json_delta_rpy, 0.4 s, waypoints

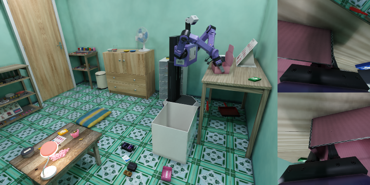R 523 -190 456, 46 20 -87, -41 91 0, 28. L 437 -8 441, 44 20 -88, -41 91 0, 18. Base. Camera 870 -1907 950, -60 69 -40, 77 64 -7

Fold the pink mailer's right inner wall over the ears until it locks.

{"right": {"position": {"x": 4.2, "y": -7.5, "z": -5.8}, "rotation": {"roll": 0.0, "pitch": 0.5, "yaw": 0.1}, "grip": 0.15}, "left": {"position": {"x": 2.6, "y": 1.0, "z": -8.7}, "rotation": {"roll": 0.9, "pitch": -1.1, "yaw": 0.1}}}
